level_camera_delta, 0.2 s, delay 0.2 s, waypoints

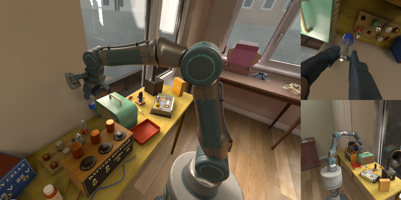R -285 396 575, -39 89 24, -54 -1 -84, 29. Base. Camera 1645, 5 56 83, 100 -9 0

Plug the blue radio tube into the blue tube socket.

R578467581500518500471 B500501500
